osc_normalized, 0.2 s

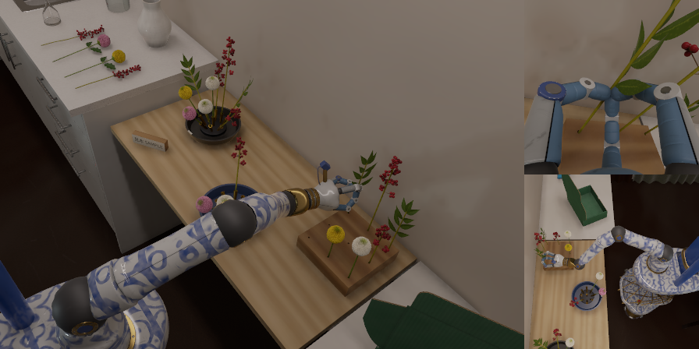R 846 -36 957, 96 -26 -13, -26 -97 1, 1, tips 0 -10 132, 7 4 133, -6 4 132. Base. Camera 39 -532 1911, 46 53 -72, 79 -60 6

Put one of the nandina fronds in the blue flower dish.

[-0.001, 0.001, 0.036, 0.000, 0.000, 0.000, 1.00, 0.000, 0.000, 0.000, 0.000, 0.000, 0.000, 0.000, 0.000, 0.000, 0.000, 0.000, 0.000]
